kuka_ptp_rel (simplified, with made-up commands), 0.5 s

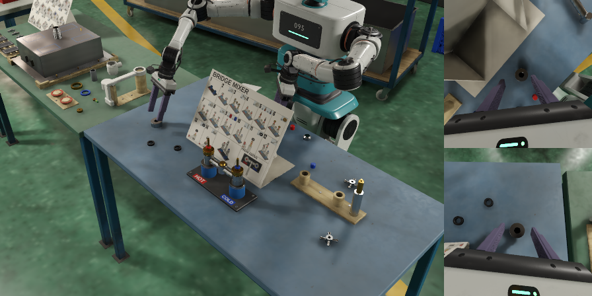R joints 85 52 -101 83 -107 60 -132, 604 -354 60, 35 -6 -93, -17 -99 0, 73. L joints 95 25 -107 135 -109 73 -107, 298 43 100, 16 -13 -98, -65 -76 -1, 73. Torso joints 382. Base. Camera 1538 1085 1168, -54 -59 -61, -74 67 0

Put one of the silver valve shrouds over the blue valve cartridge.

R: PTP_REL {A1 -0.05, A2 0.01, A3 0.01, A4 -0.11, A5 0.08, A6 -0.09, A7 -0.13}
L: PTP_REL {A1 -4.98, A2 -3.73, A3 -3.58, A4 -3.66, A5 -7.86, A6 -1.81, A7 2.33}
